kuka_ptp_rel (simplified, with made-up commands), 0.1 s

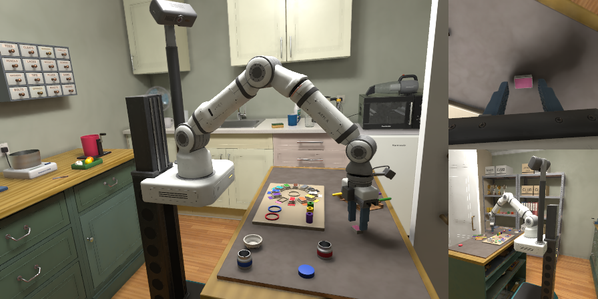R joints 15 50 83 0 46 -44, 665 -159 44, 0 0 -100, 48 -87 0, 46. Torso joints 560. Base. Camera 586 -1019 486, -35 91 -24, 94 34 -7

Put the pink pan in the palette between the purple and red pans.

PTP_REL {A1 -0.02, A2 0.33, A3 0.01, A4 0.00, A5 -0.35, A6 0.02}
